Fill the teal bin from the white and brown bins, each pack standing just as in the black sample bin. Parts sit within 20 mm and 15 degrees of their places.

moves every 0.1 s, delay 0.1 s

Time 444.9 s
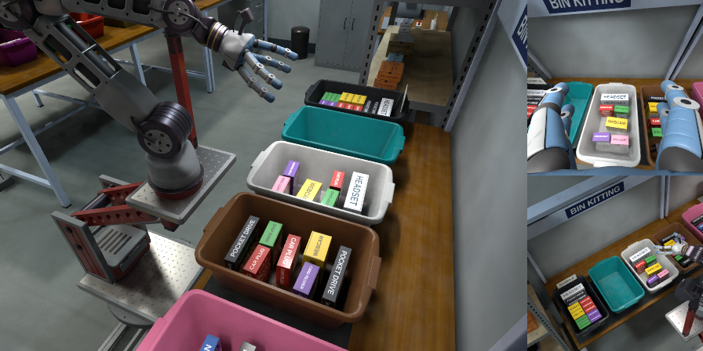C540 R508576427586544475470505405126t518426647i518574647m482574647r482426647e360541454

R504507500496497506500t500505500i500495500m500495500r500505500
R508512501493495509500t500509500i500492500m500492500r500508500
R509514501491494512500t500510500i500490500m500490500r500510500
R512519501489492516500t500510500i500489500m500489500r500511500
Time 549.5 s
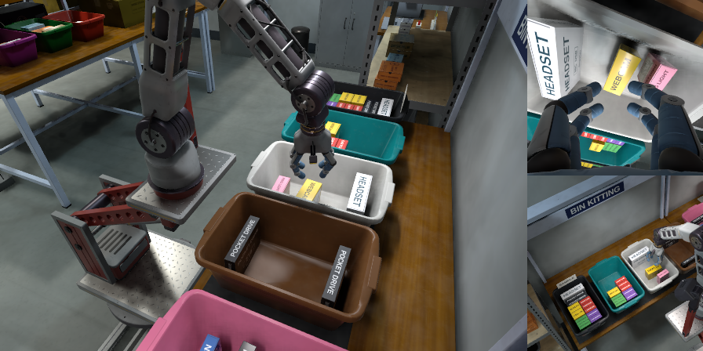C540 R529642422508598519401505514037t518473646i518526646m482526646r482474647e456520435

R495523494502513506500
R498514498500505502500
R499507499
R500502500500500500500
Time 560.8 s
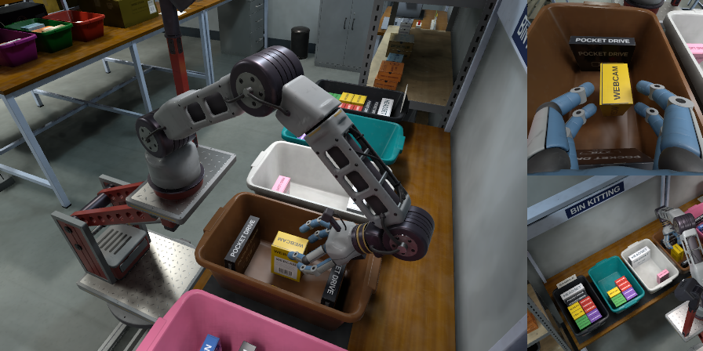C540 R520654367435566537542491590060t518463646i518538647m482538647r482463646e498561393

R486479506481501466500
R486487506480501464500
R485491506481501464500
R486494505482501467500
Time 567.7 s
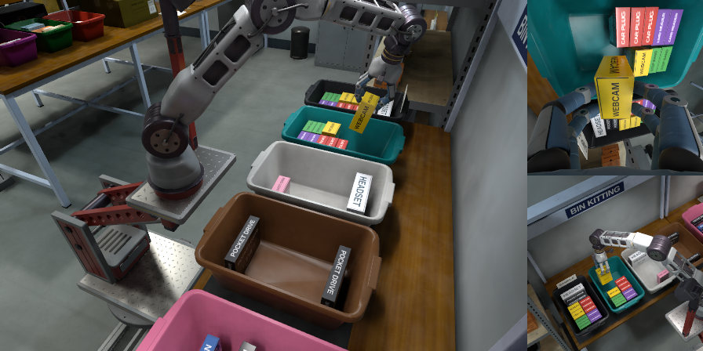C540 R585623490487596523412478541045t518469646i518530646m482530646r482469646e501546459

R500500500
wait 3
R497508501
R493518502
R489529504
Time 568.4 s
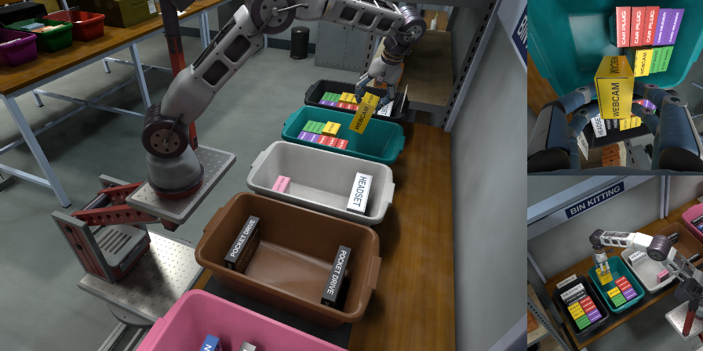C540 R584624490487596523412478542045t518469646i518530646m482530646r482469646e501546459

R488535504
R487538504
R488538504
R490537504
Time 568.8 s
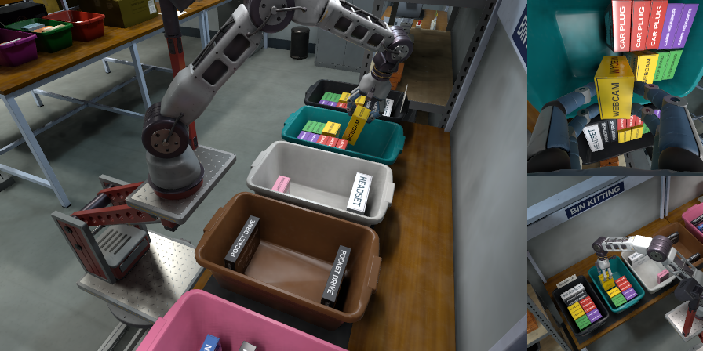C540 R580638492487596523412478541045t518469646i518530646m482530646r482469646e501546460

R492535503
R494526502
R497518501
R498512500
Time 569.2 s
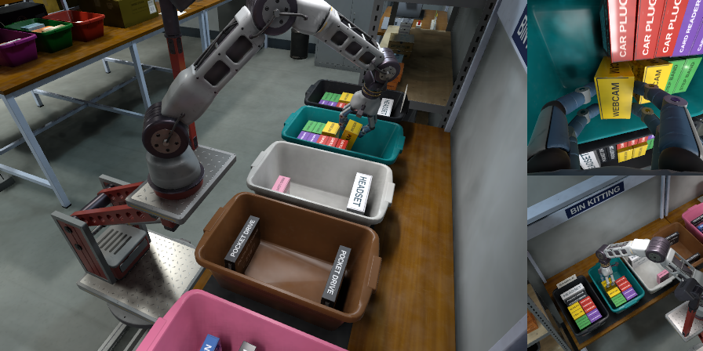C540 R576652493487596523412478541045t518469646i518530646m482530646r482469646e502548462

R499510500
R499505500
hold
hold
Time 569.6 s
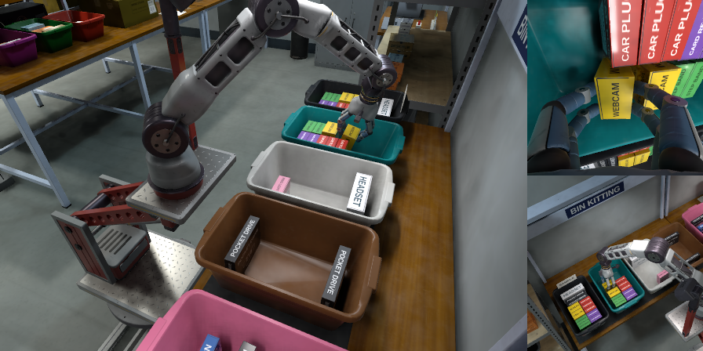C540 R576656493487596523412478541045t518470646i518530646m482530646r482470646e503549462

R500501500t500506498i500491498m500491498r500509498
Rt500502500i500497500m500497500r500503500
Rt500499500i500501500m500501500r500499500
hold
Rt500499500r500499500
Rt500499500i500501500m500501500r500499500
R500501500t500497500i500502500m500502500r500497500
Ri500503500m500503500
Ri500502500m500502500
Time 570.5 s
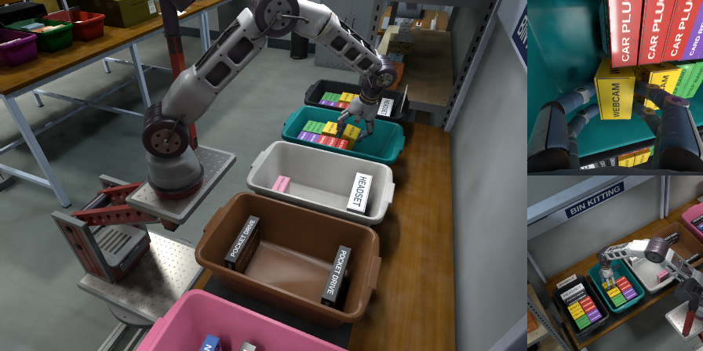C540 R576656493487596523412478541050t518467646i518533647m482533647r482467647e503549462

Ri500501500m500501500r500499500
R500499500
R500495500
R501491499
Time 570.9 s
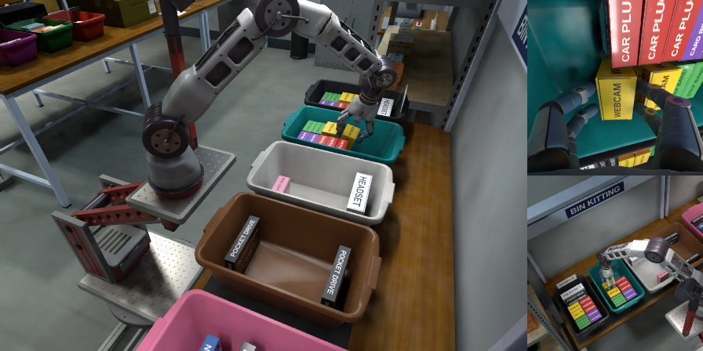C540 R576656493487596523412478541053t518465646i518535647m482535647r482465646e503549462

R501488499
R501486499
R499478495499503500500
R497471488498508499500
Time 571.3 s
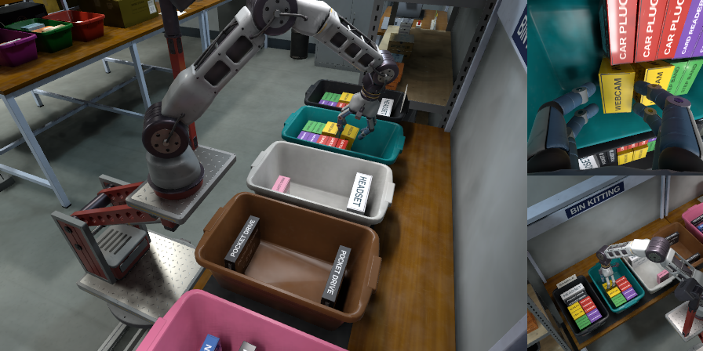C540 R576652493487596523412478541053t518465646i518535647m482535647r482465646e502547462

R491470472495517496500
R487476457492527494500
R483484447492533493500
R483493444493536492500
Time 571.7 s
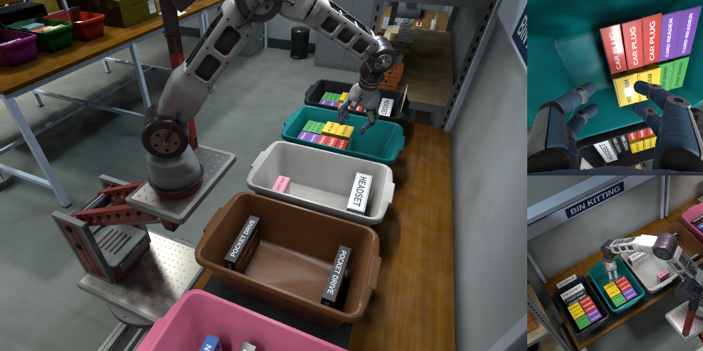C540 R573641482496598518423486562053t518465646i518535647m482535647r482465646e491537457

R482498441494537492500
R482499441496537492500
R482499441498536492500
R482498441500536492500
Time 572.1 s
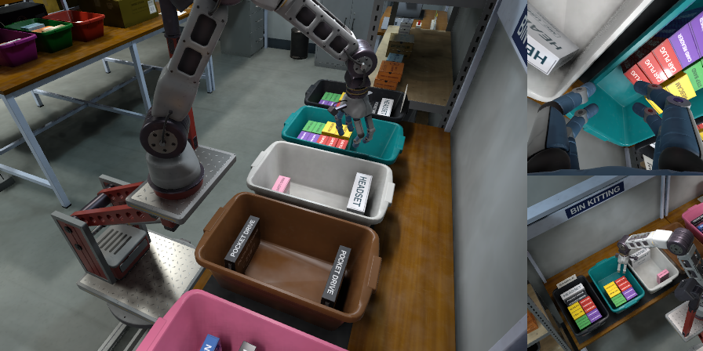C540 R566639458515599508463498593054t518465646i518535647m482535647r482465646e476527449

R483499441502536493500
R483499441503536494500
R483500440505536494500
R483500440506536495500
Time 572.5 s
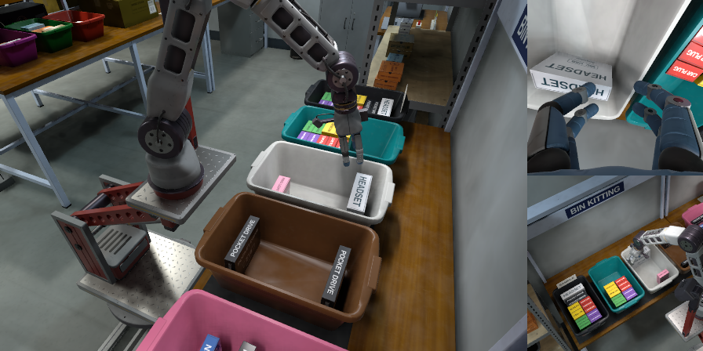C540 R559638434527596499513497599054t518465646i518535647m482535647r482465646e466523442

R483500440507535496500
R483500441507535497500
R484500441508535498500
R484501441509535499500
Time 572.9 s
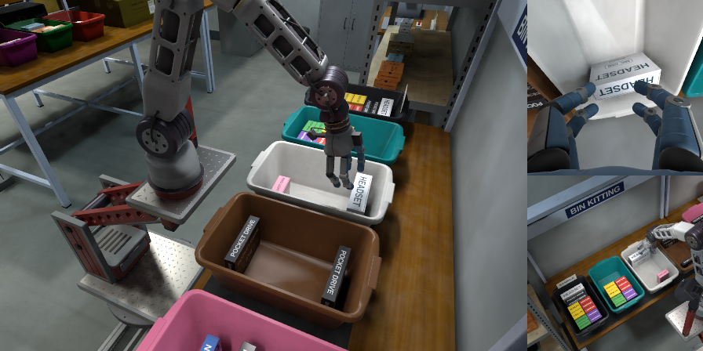C540 R552638409531595494559485579054t518465646i518535647m482535647r482465646e460521436

R484501440509535500500
R484501440509535501500
R485501440509535502500
R484502440509535503500
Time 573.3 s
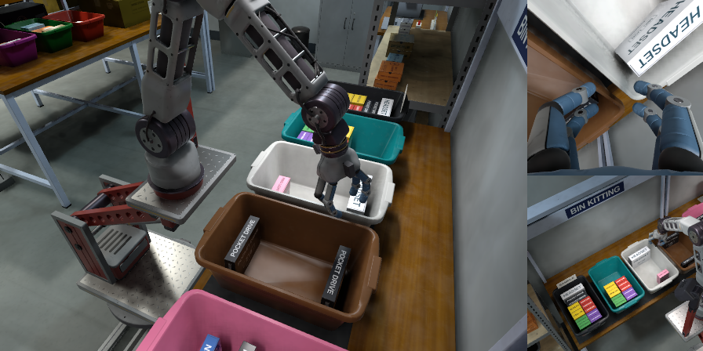C540 R545638385528596492589477538054t518465646i518535647m482535647r482465646e461523428

R484503441509535505500
R485504442509535506500
R487508446507532506500
R488513453505528505500
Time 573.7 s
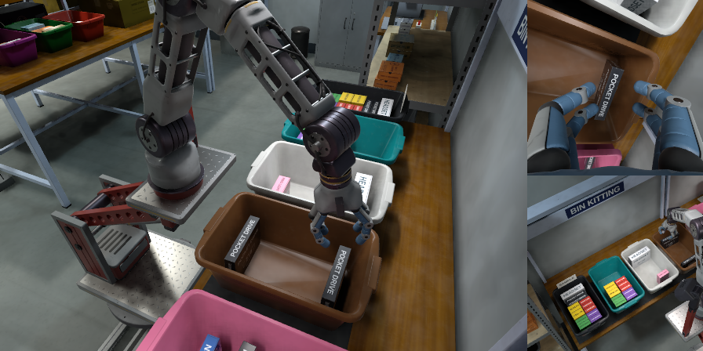C540 R538639361518598494597481487054t518465646i518535647m482535647r482465646e465527416

R491517469503519504500
R495517483501510502500
R499512494500504501500
R500506498
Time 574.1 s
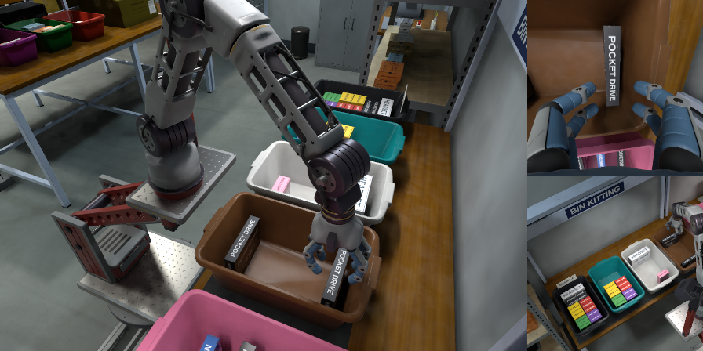C540 R534646346511599495590488459054t518465646i518535647m482535647r482465646e470533406

R500503500
hold
hold
hold
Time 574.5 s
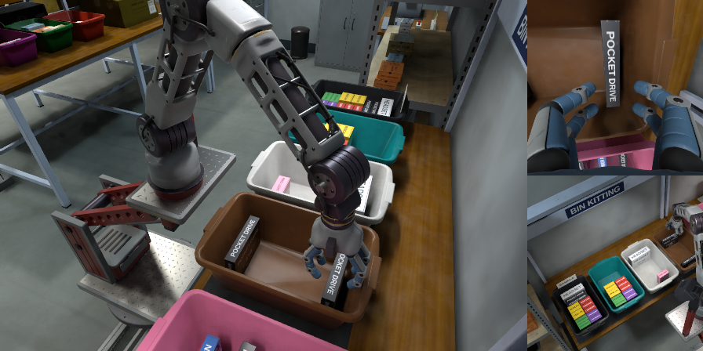C540 R534647346511599495590488458054t518465646i518535647m482535647r482465646e471534405

R500503501t500503500i500496500m500496500r500503500
R500507500t500505500i500495500m500495500r500505500
R500509500i500495500m500495500
R500509500t500505500i500495500m500495500r500505500
R500511500t500505500i500495500m500495500r500505500
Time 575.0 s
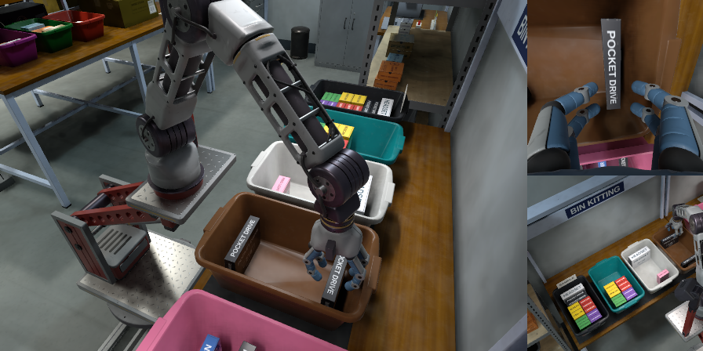C540 R534650346511599495590488458046t518469646i518531647m482531647r482469647e471534404

R500515500t500503499i500496499m500495499r500504499
R500516500t500506499i500490498m500490498r500510498
R500514500t501500500i500499500m500499500r500501500
R500511500t500503500i500496500m500496500r500504500
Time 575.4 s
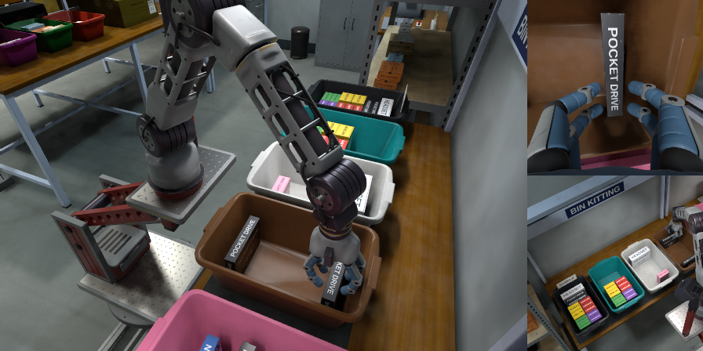C540 R534655346511599495590488458035t518474646i518525646m482525646r482474646e473536402

R500509500t500498501i500504501m500504501r500497501
R500506500
hold
hold
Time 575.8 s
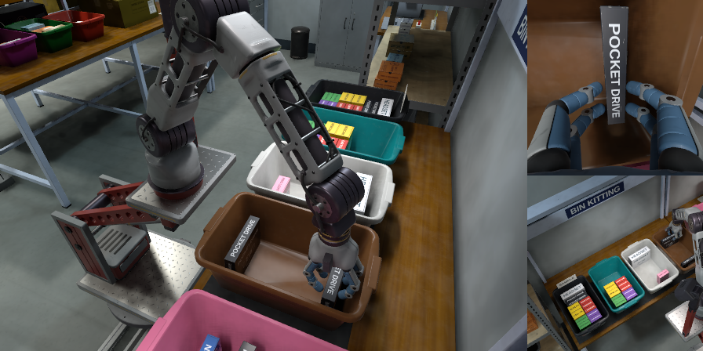C540 R534659346511599495590488458034t518474646i518525646m482524646r482476646e474537401

hold
Rt500504500i500497500m500497500r500503500
Rt500505500i500495500m500495500r500504500
Rt500505500r500504500
Rt500505500i500495500m500495500r500504500
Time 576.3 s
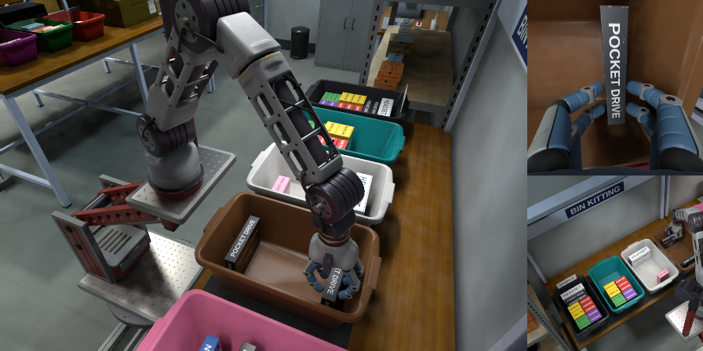C540 R534659346511599495590488458030t518478647i518523646m482523646r482477646e474538401

Rt500505500i500495500m500495500r500504500
Rt500501500i500500501m500500501r500504500
Rt500503499i500496499m500496499r500503499
Rt500506497i500490496m500490496r500508497
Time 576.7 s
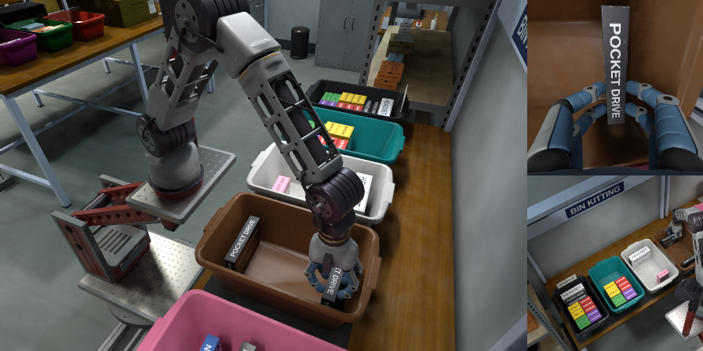C540 R534659346511599494590488458026t518480647i518522647m482521647r482480647e474537401

Rt500510496i500485494m500485494r500512495
Rr500512496
R500494500i500487496m500488496
R500485500i500488496
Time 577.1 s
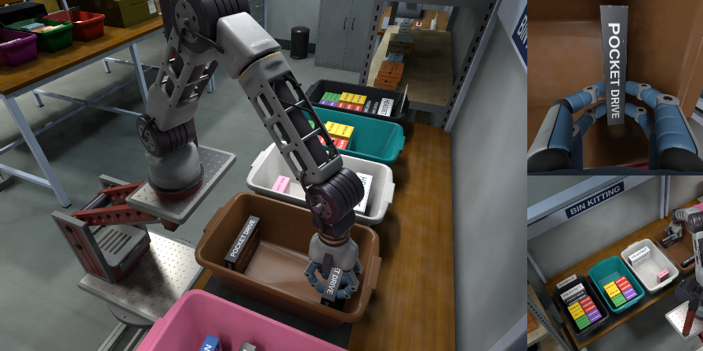C540 R534659346511599495590488458023t518481646i518520646m482519646r482480646e475538401

R500470500
R500456500
R501445501
R501440502
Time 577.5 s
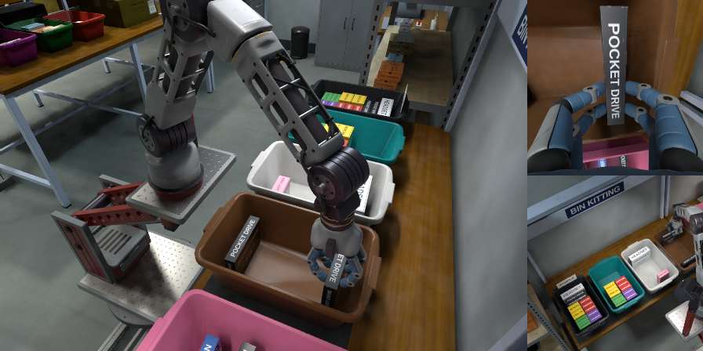C540 R534645346511599494590488458023t518481646i518520646m482519646r482480646e471534405

R504440508500500498500
R508443519499500496500
R513456533499500494500
R517471545499500492500
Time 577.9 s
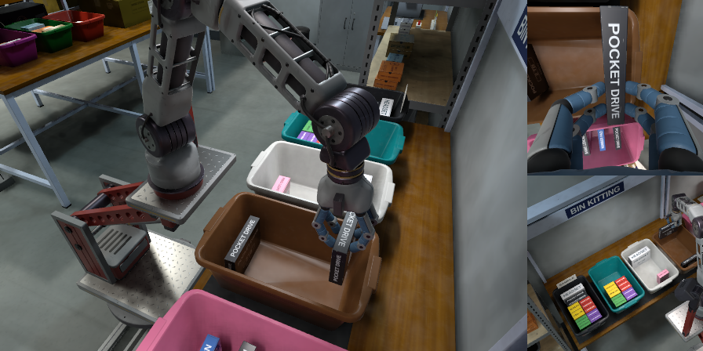C540 R536622351515599493589484458023t518481646i518520646m482519646r482480646e463527414

R521486553499500491500
R522494557498500492500
R523498558499500493500
R523498558499499494500
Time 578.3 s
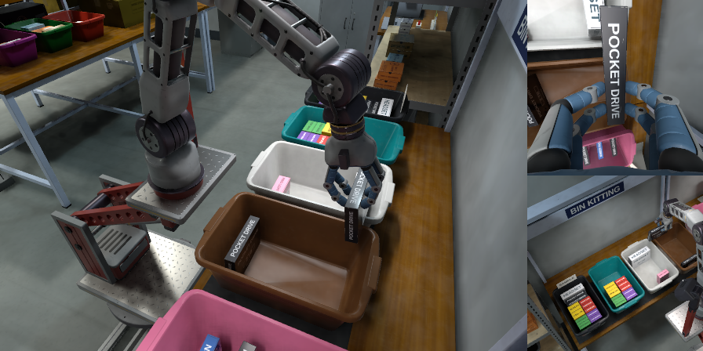C540 R545616373525596490587473459023t518481646i518520646m482519646r482480646e457522426

R523498558500499495500
R523499558
R524499557
R524500557501500501500
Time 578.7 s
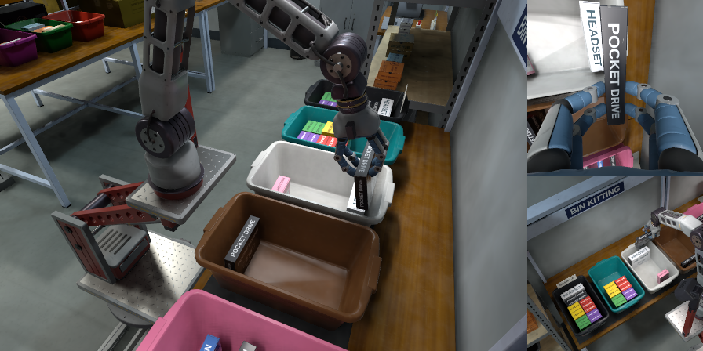C540 R555616396530595490586468460023t518481646i518520646m482519646r482480646e455520435

R524500558502500502500
R524500558503500504500
R524500557503499506500
R524500557503499507500
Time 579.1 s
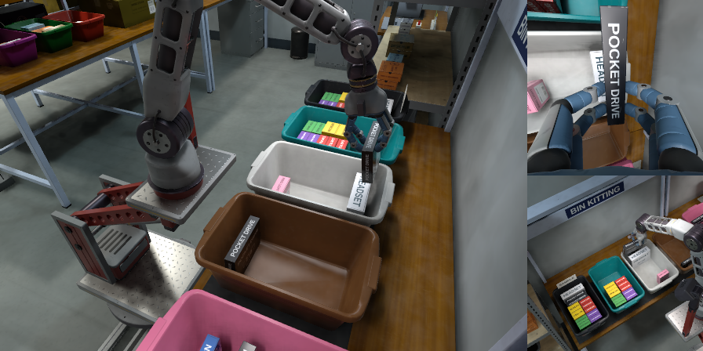C540 R565616420526596491587473459023t518481646i518520646m482519646r482480646e461521440

R524500558504500509500
R525501558505500511500
R526503557505500513500
R525503556505500514500
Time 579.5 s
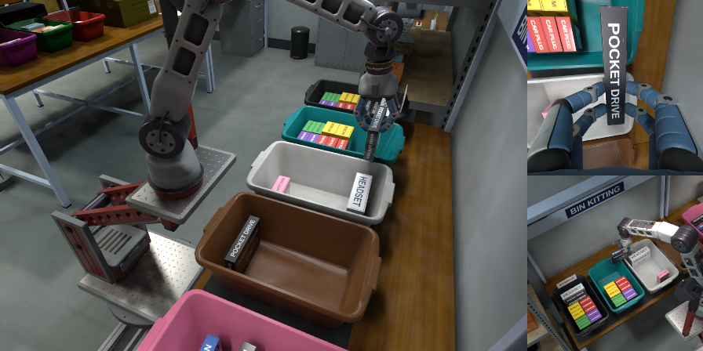C540 R575617444512599496590487458023t518481646i518520646m482519646r482480646e474526445

R523507553505500514500
R521513547505499513500
R516518536504499510500
R510520521503500505500
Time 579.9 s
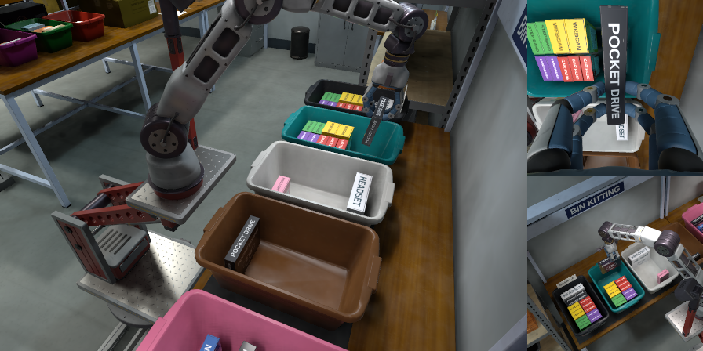C540 R584620465493600502591508458023t518481646i518520646m482519646r482480646e494539453

R504516509502500502500
R501510502
hold
R500500500
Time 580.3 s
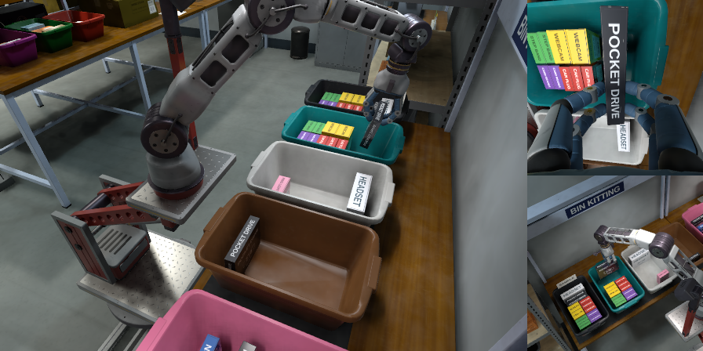C540 R586627469489599504590512459023t518481646i518520646m482519646r482480646e501545455

hold
R500500499
hold
hold
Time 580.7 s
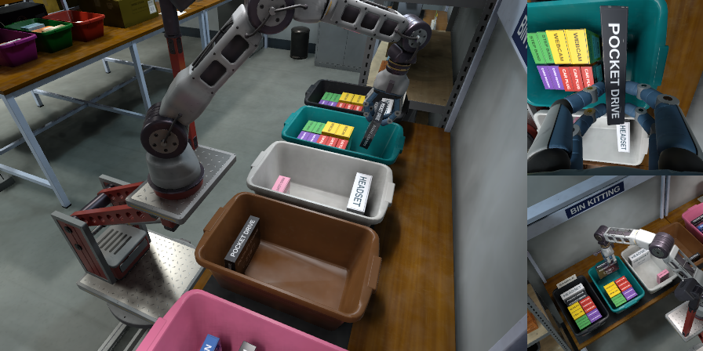C540 R586627469489599504590511459023t518481646i518520646m482519646r482480646e501545455

hold
R497508502
R493518503
R489528504
R488534505501500499500
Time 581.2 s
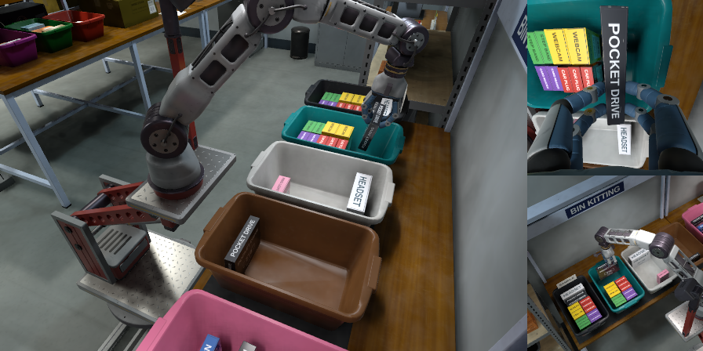C540 R585630469489599504590511459023t518481646i518520646m482519646r482480646e500544455

R487538506
R488538505
R490536504
R493533503
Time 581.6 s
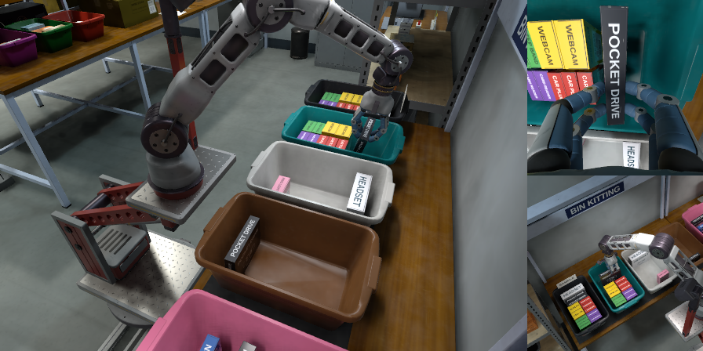C540 R579645471490599505590511459023t518481646i518520646m482519646r482480646e500544456

R495525502
R497518501
R498512501
R498510501
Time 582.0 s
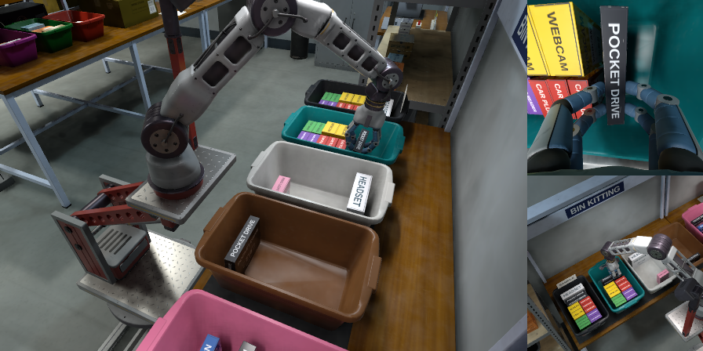C540 R577656472490599505590511459023t518481646i518520646m482519646r482480646e502547457

R499505500
hold
hold
R500500500r500513496
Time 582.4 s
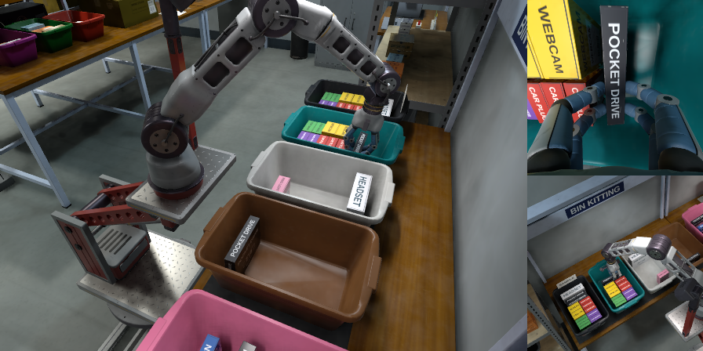C540 R577659472490599505590511459023t518481646i518520646m482519646r482480646e503547457

R500501500t500507498i500491498m500491498r500510497
Rt500502499i500497499m500497499r500503499
Rt500499500i500501500m500501500r500499500
hold
Rt500499500i500501500m500501500r500499500
Rt500499500i500501500m500501500r500499500
Rt500498500i500502500m500502500r500498500
Rr500498500
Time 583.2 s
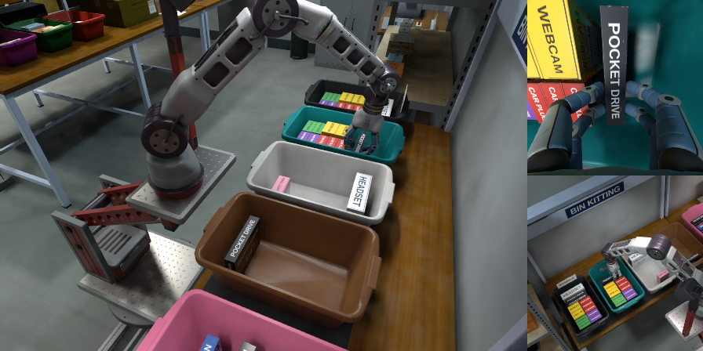C540 R577659472490599505590511459028t518478646i518522646m482522646r482478646e503547457

R500499500i500501500m500501500
R501495500r500497500
R501490500
R501486499r500499500
R499483498500500499500r500501500
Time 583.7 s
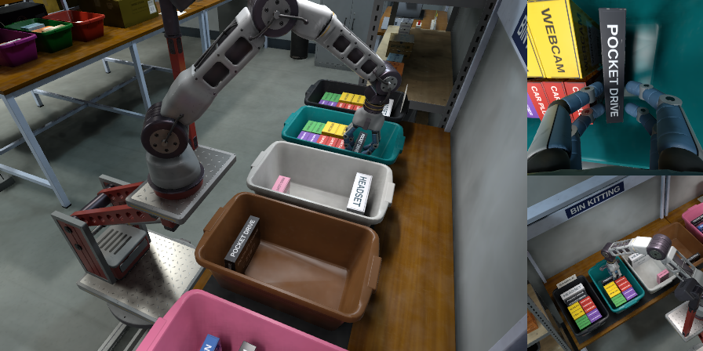C540 R577657472490599505590511459030t518477646i518523646m482523646r482476646e502547457

R493476493499500498500
R485469485499500496500t500499500m500501500r500501500
R473470472498500493500
R463478461497500490500i500501500r500499500
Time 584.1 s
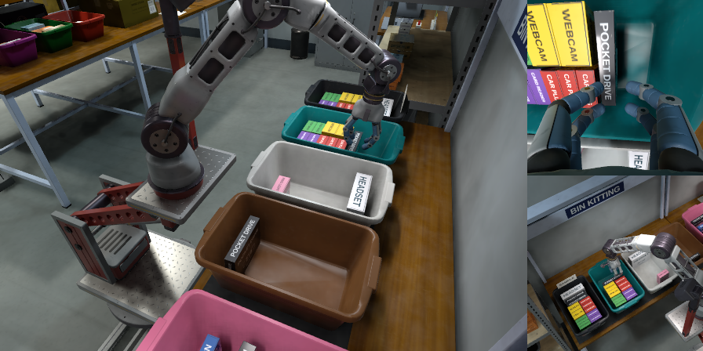C540 R574648469494600504591508459030t518477646i518523646m482523646r482477646e496541455

R457488455496500488500
R455494454496499489500
R455498453496499490500
R455498452496500492500
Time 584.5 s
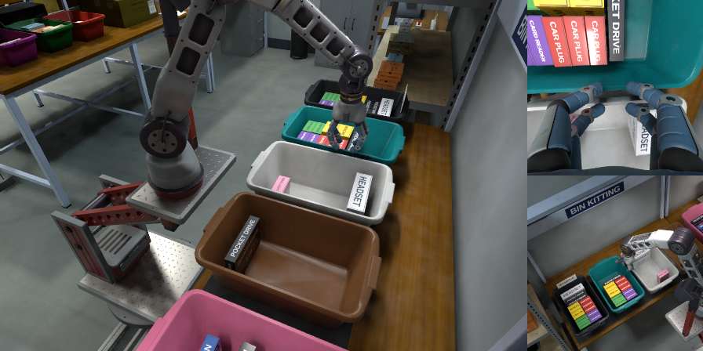C540 R558642452509600500591492459032t518476647i518524646m482524646r482476646e474526448

R455499452497500493500
R455499453498500495500
R455500453498500497500
R456500452
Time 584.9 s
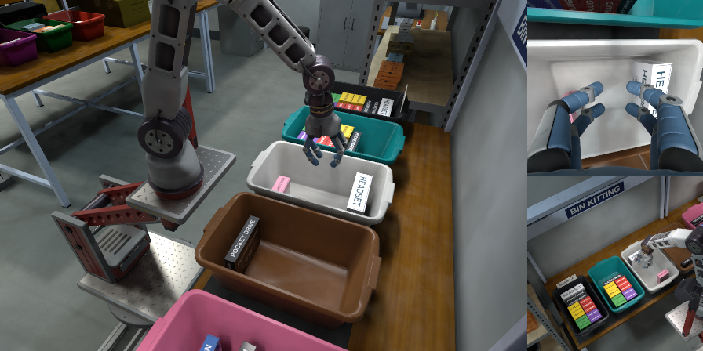C540 R540641433520598496590480460032t518476647i518524646m482524646r482476646e455519443

R456500452499500501500
R456500452500499502500
R456501452500499504500
R456501452501500506500
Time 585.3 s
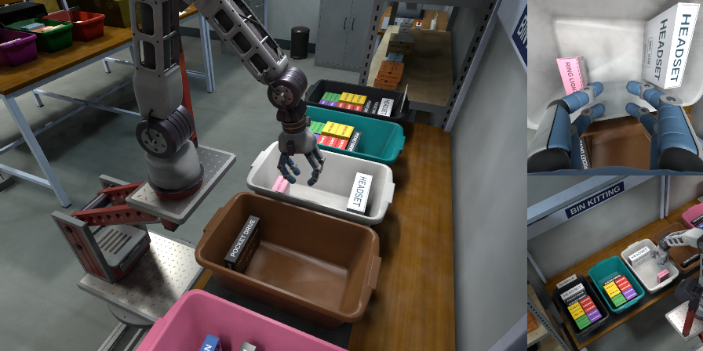C540 R521641413520598496590480461032t518476647i518524646m482524646r482476646e442517441

R457501452501500509500
R457501451502500510500
R458502451502500512500
R458503452503500513500
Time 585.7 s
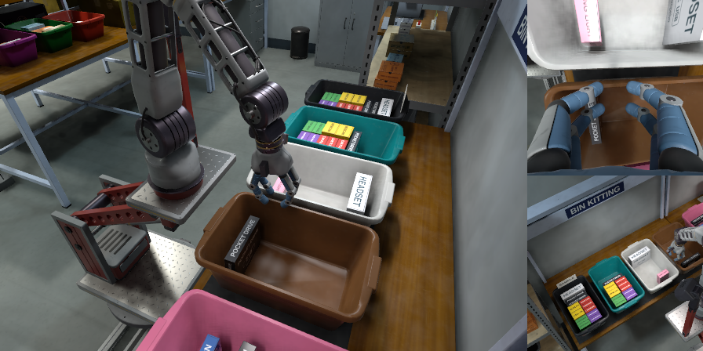C540 R503641394511599499591489461032t518476647i518524646m482524646r482476646e439517438

R461505455503499513500
R464508458503499512500
R474511469502500510500
R484512480501500507500
